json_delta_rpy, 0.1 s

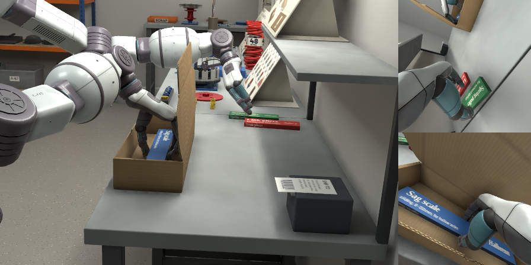R 660 -2 765, 0 -1 -100, 100 -2 0, 43, tips 21 26 153, 30 89 155, 6 90 155. L 911 452 782, 57 -4 -82, 7 100 0, 40, tips 22 -16 153, 22 -99 155, 8 -54 93. Base. Camera 815 -1326 1221, -4 96 -29, 100 5 4

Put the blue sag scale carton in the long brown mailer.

{"right": {"grip": 0.37}}
